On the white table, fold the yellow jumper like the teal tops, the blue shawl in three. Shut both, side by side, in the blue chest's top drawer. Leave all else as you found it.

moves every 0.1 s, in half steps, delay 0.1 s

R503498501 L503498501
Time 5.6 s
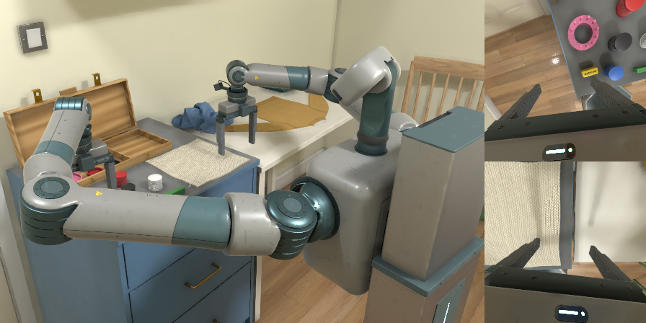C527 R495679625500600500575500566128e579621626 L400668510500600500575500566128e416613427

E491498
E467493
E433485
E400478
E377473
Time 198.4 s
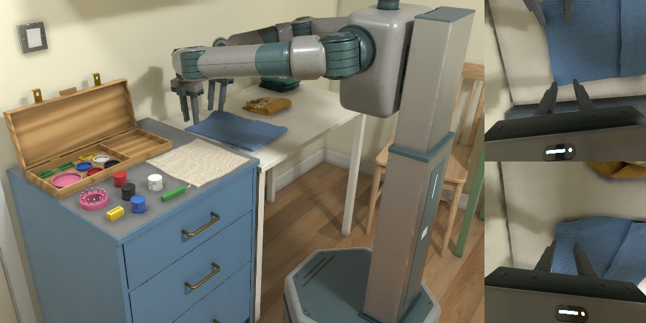C527 R471684724490599488581501441043e561600733 L449684694508599509581499441040e465599607

hold
hold
R503504501 L503504501
R503512503 L503512503
R503518503 L503518503
R503518503 L502518504
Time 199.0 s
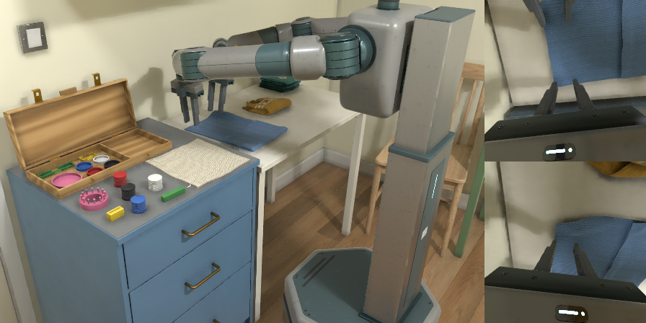C527 R471685725490599488581501441043e561601732 L449685695508599509581499441040e466599608

R503518503 L502516504501498502500
R503516501 L503516503
R503512501
L503504501
hold
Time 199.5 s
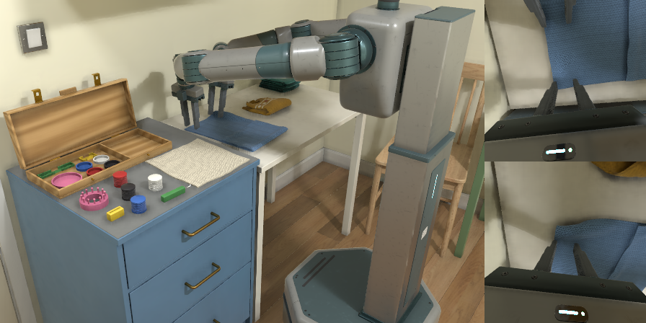C527 R471689725490599488581501441043e561603731 L449689695507599509581500442040e467602609

hold
hold
R504498498 L504500498
R504504498 L504504498
R504508498 L504508498
R504510498 L502510499
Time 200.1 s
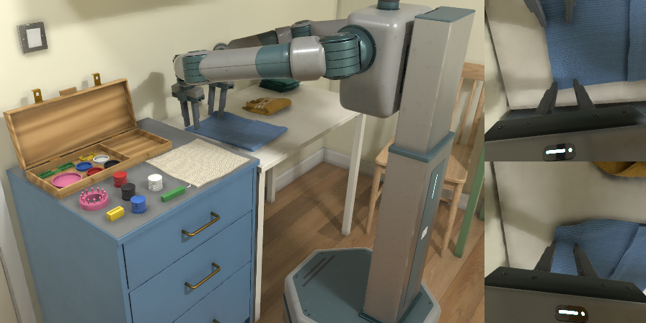C527 R471690725490599488581501441043e561604731 L449690695507599510581500442040e467602609

R502510499502500499500 L502512499
R504512498 L502512499
R503512497500500500497 L504512498502502499500
R504512498 L504512498
R504498498500500500500 L502498499500500500500
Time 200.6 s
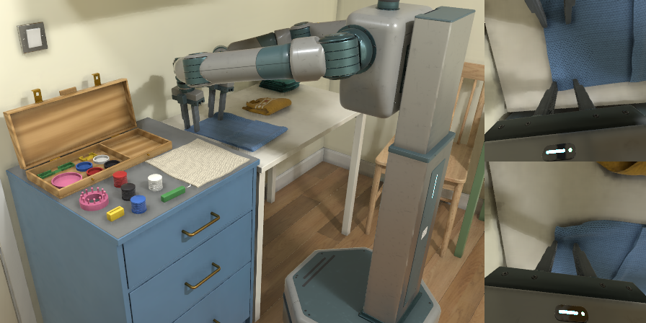C527 R471692725490599488581501441040e560605730 L449693696507599510581500441040e467604609

hold
L502498499
hold
R502498499500500500503
hold
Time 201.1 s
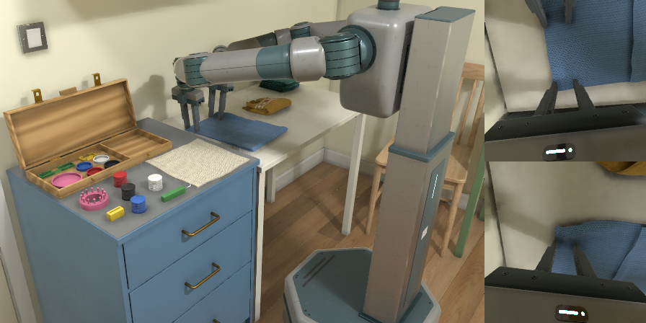C527 R471692725491599488581501442040e560605730 L449692696507599510581500442040e467604609

hold
R504502498 L502502499
R504504498501500502497 L504504498500500500497
L504504498
R502506499 L504506498
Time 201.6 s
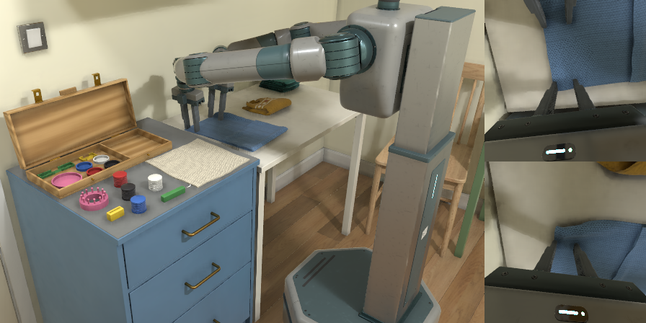C527 R471692725490599489581501442037e560605730 L449692696507599510581500442037e468604609

L502506499
R502508499498500501497 L502506499500500500497
L502508499
R502508499500500500497 L502508499500500500497
hold
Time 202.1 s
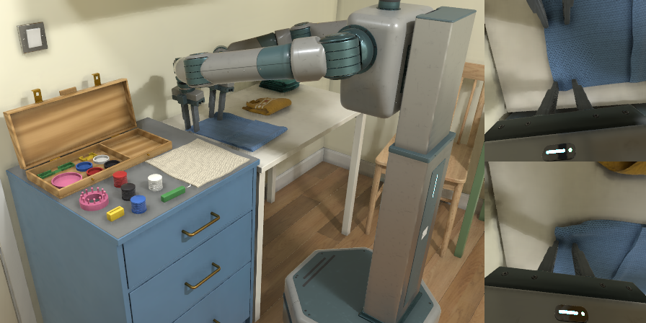C527 R471692725490599488581501442032e560605729 L449693696507599510581500442032e468604610

R502508499500500500496 L502508499499500498496
hold
R502508499500500500497 L502508499500500500497
hold
R504508498500500500496 L502508499500500500496
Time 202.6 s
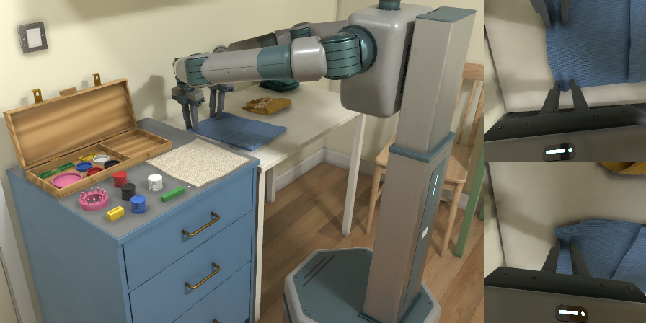C527 R470692725491599488581501442026e560605729 L449693696507599510581500442026e468605610

hold
R502508499500500500496 L502506499500500500496
hold
R502508499500500500497 L504508498500500500497
hold
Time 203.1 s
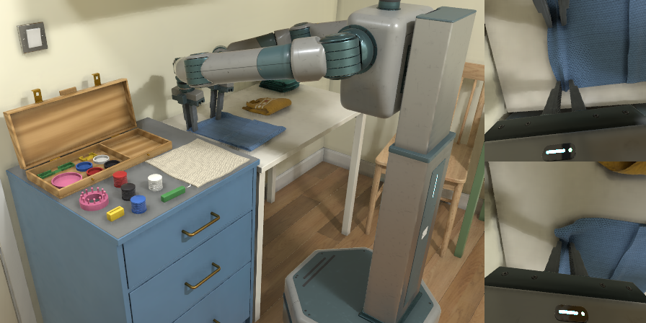C527 R470692725491599488581501442017e559605729 L449693696507599510581499442017e468605610

R504508498500500500496 L504508498500500500496
hold
R504508498500500500493 L502508499500500500493
R504508498500500500493 L502508499500500500493
hold
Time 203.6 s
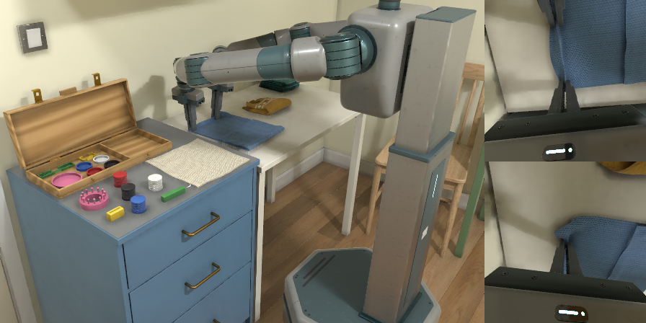C527 R470692725491599489581501442006e559605729 L449693696507599509581500442005e468605610

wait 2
R504508498498500501490 L501506497500502500490
hold
L502508499
R504508498500500500500
hold
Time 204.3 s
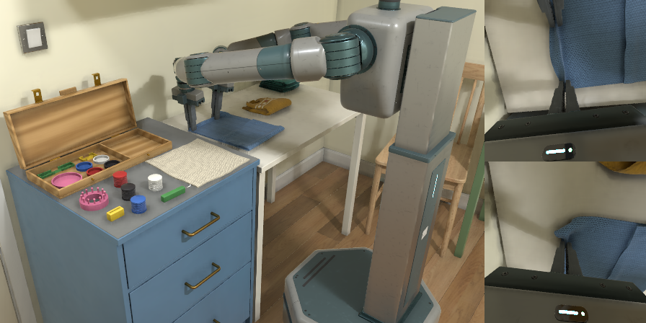C527 R470692725490599488581501442005e560605729 L449693696507599509581499441004e468605610

hold
hold
R504500498 L503498497
R505490497 L504488494502500499500
R511474495 L507472492
R516460492 L510456489502498499500
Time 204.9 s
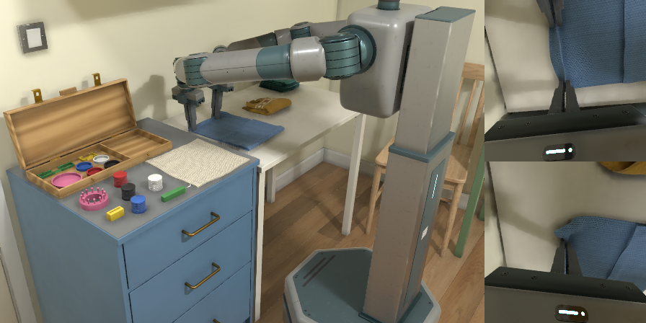C527 R471691725491599488581501442005e561604731 L449691695508599510581499441004e467604608

R519450489502500504500 L516448488503498501500
R523448487503500505500 L519448484504500505500
R526452484503500507500 L525452482505500506500
R529454482505502506500 L528454480505500506500
R532458479505502506500 L532458479506498508500e484474461
